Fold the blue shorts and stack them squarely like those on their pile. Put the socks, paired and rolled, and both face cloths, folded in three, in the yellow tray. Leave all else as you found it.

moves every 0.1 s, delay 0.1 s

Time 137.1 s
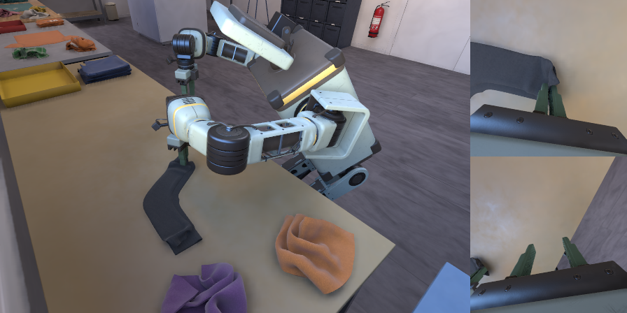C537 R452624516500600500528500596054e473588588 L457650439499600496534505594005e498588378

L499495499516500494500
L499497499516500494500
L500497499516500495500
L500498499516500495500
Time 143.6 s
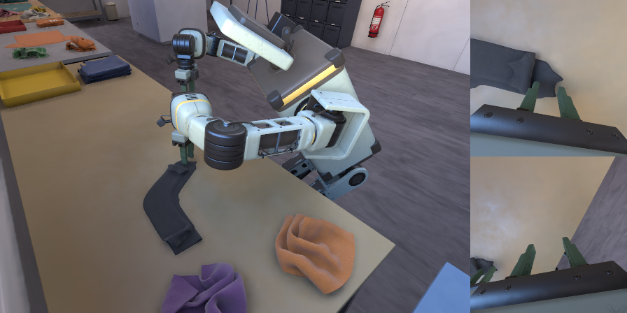C537 R452624516500600500528500596054e473588588 L459651444496599490533510594036e496587381

L500507500501500499500
L500506500
L500505500
L500503500
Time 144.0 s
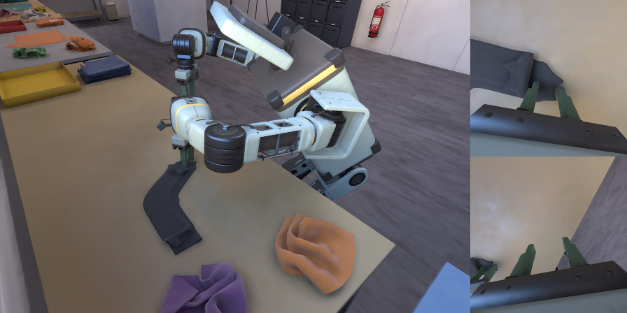C537 R452624516500600500528500596054e473588588 L459654444497600491533509594036e496589380

hold
hold
L499502499500500500495
L499502498499500500490
L499501497498500501500
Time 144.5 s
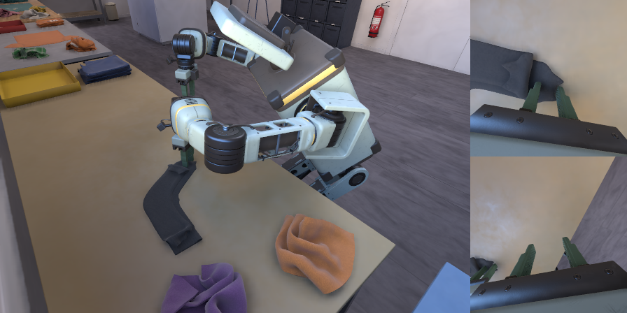C537 R452624516500600500528500596054e473588588 L459654444497600492533509594026e496590380

L499501496498500501495
L499501496498500501500
L498501496497500501495
L498501496497500501500
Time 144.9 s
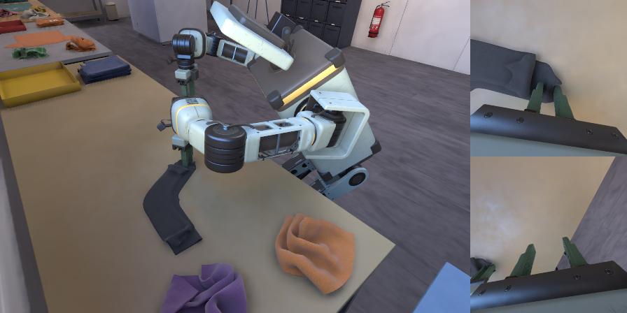C537 R452624516500600500528500596054e473588588 L459654443496599490533511594022e496589380

L498501496496500501494
L498501496496500501500
L499501496495500502494
L499501495494500502494
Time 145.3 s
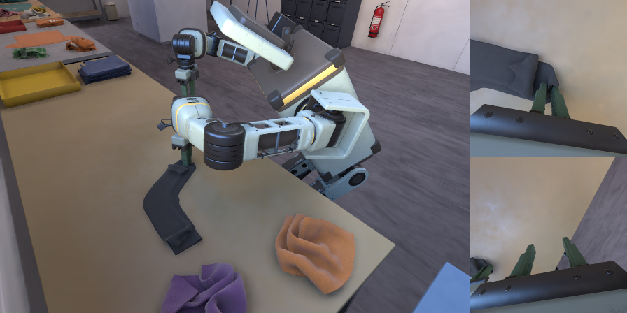C537 R452624516500600500528500596054e473588588 L458654441495599485533516593006e495589382

L499501497494500502500
L499501498
hold
hold
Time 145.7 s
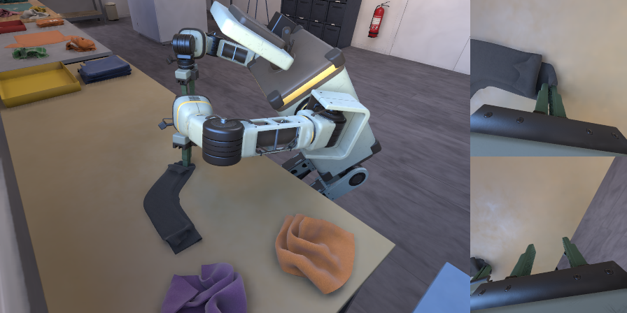C537 R452624516500600500528500596054e473588588 L458654441492597479533523592005e494587384

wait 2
L499499498504500499500
L498496497509500497500
L499492498512500495500
L499491499514500495500
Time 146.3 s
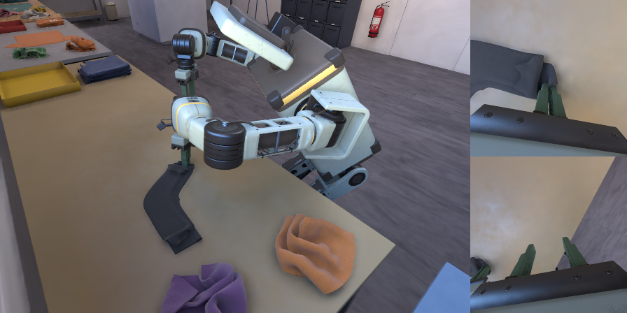C537 R452624516500600500528500596054e473588588 L458653440494599485533516593005e496588381

L499490499515500495500
L499490498515500495500
L498491497514500495500
L498492497514500495500
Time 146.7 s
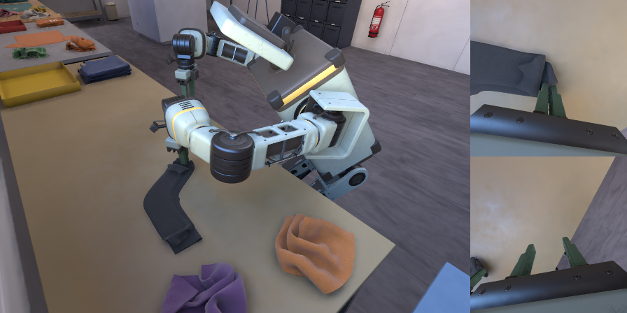C537 R452624516500600500528500596054e473588588 L457649439502600506534493594004e500591373

L499495498514500495500
L498497497514500495500
L498498497515500495500
L497500495515500495500e507510491
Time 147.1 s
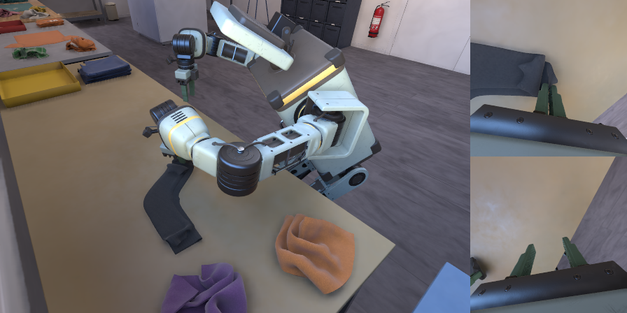C537 R452624516500600500528500596054e473588588 L456646438510596527532471590004e504596368

L497501494514500495500
L497501494514500495500
L497502493514500495500
L497502493514500495500
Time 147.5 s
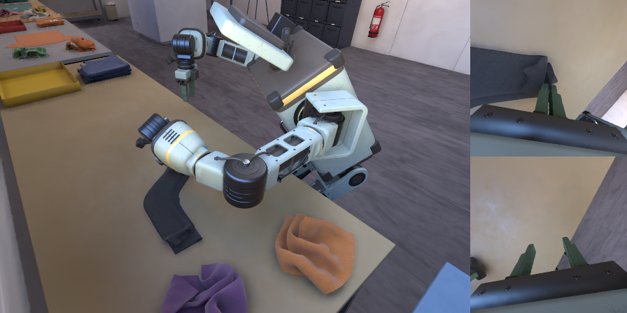C537 R452624516500600500528500596054e473589588 L455646435517587547529450582004e508601364

L497502493514500495500
L497502493513500495500
L498502494513500495500
L498501495513500496500
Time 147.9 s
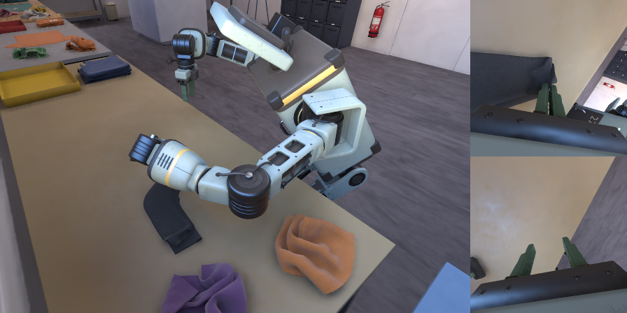C537 R452624516500600500528500596054e473589588 L454647432523574564525432569004e510608362

L498501497508500497500
L499500499503500499500
hold
hold
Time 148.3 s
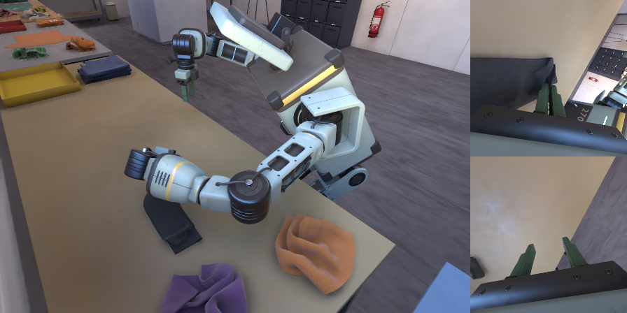C537 R452624516500600500528500596054e473589588 L453648431526564572521423560004e510612362

L499501497
L498502494
L498502493
L498501494
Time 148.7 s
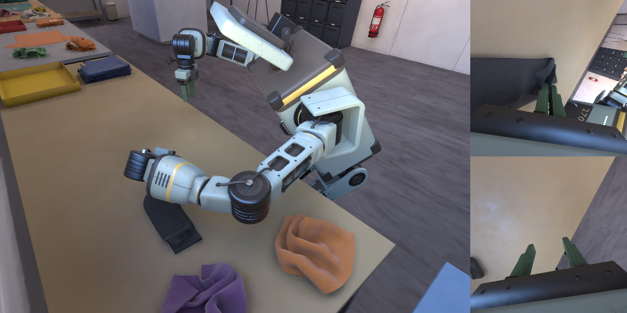C537 R452624516500600500528500596054e473589588 L453648430525564572522423560004e510612362

L498501496
hold
hold
hold
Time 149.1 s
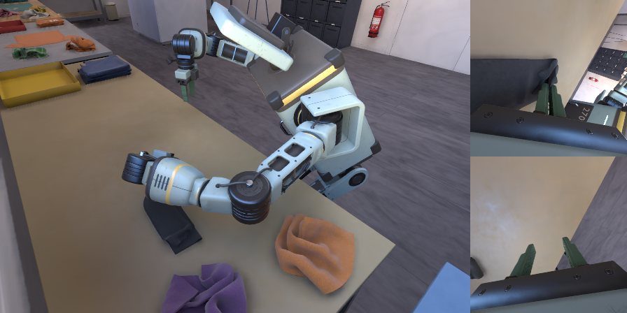C537 R452624516500600500528500596054e473589588 L452648428525564572521423560004e510612362

L500500500494500502506
L500500499488500504511
L500500499485500505500
L500501499485500505505
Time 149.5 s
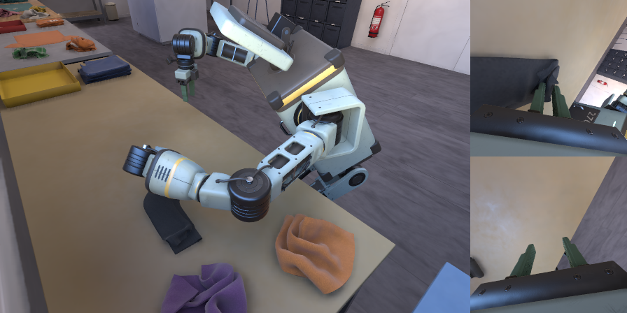C537 R452624516500600500528500596054e473589588 L452648427523573564524432569015e510610362

L499501498486500505500
L499501498485500505504
L499501498484500506500
L499501497484500506504
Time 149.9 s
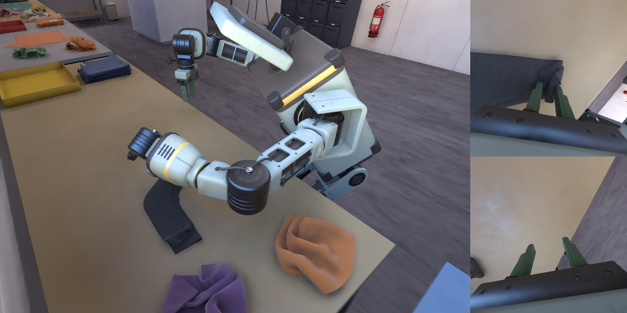C537 R452624516500600500528500596054e473589588 L452649427517587546529451582024e509604362

L499502496483500506500e497483504
L499503497483500506504
L499502498484500505500
L500503498486500505500
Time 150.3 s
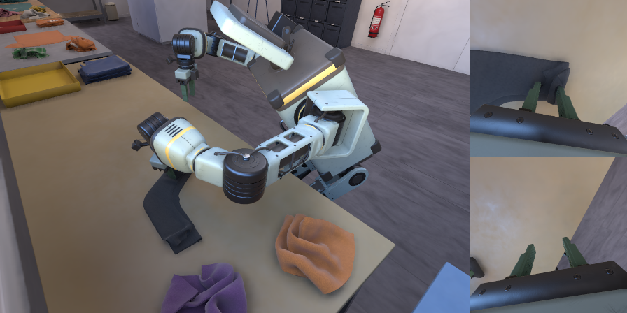C537 R452623516500600500528500596054e473588588 L451650426509596526532473591032e507597364

L500503499488500504500
L500503500490500503500
L500503500492500503500
L500502500493500503500
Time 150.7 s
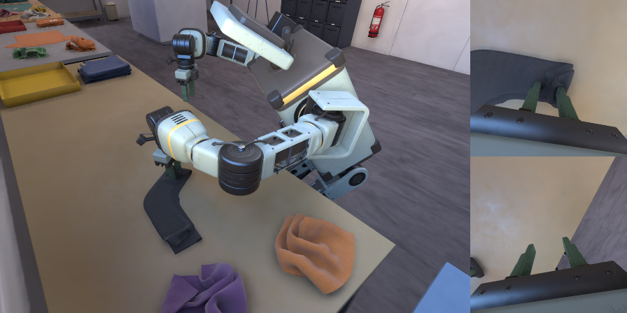C537 R452624516500600500528500596054e473588588 L451651425503600506533493594032e505594367

L500502500494500502500
L500503500494500502500
hold
hold
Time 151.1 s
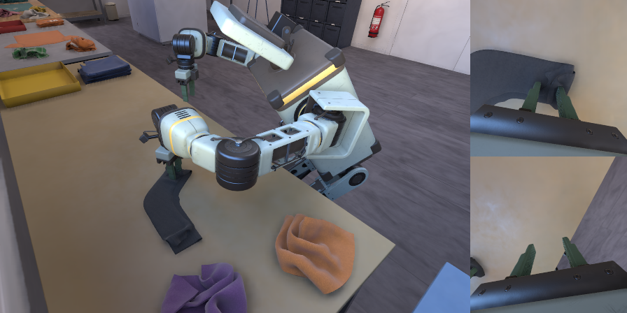C537 R452624516500600500528500596054e473588588 L451652425499600498534502594032e503592369

hold
L501500500494500502496
L501498502488500504491
L501497503485500505500
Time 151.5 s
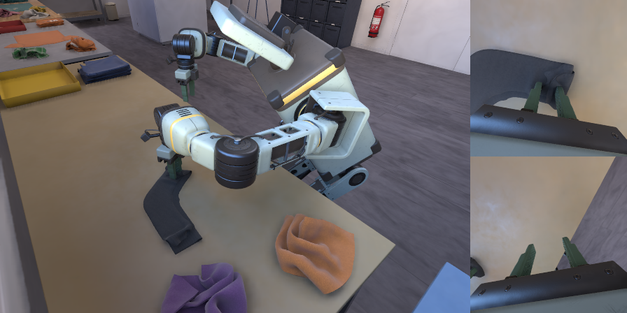C537 R452624516500600500528500596054e473588588 L452652425497600491533509594023e502591370

L501498503485500505496
L501498502486500505500
L501498502486500505496
L501499503485500505500e490488521
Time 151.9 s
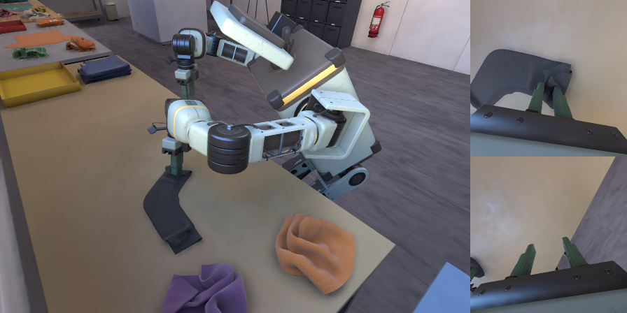C537 R452624516500600500528500596054e473588588 L452650427490595470532532589015e498587377

L501498503486500505494
L501499503492500503500
L501501503498500501497
L501503503
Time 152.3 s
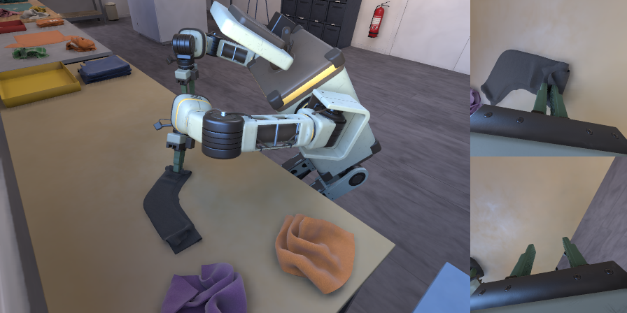C537 R452624516500600500528500596054e473588588 L452650428484588456530547583003e494584385

L501502503501500499504
L500501502507500497500
L500501500513500496500
L500502499516500495500
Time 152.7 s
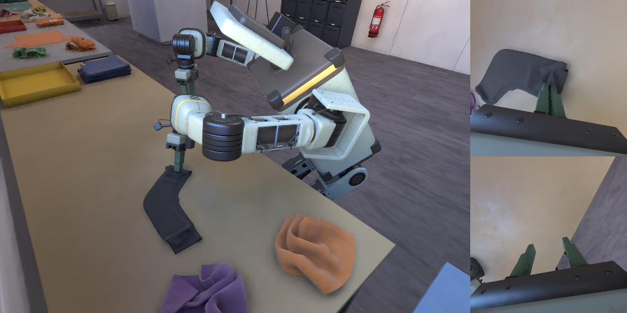C537 R452624516500600500528500596054e473588588 L453651429486590460531543585003e494585384

L500502500517500494500
L500501500517500494500
L499501500517500494500
L499501500517500494500
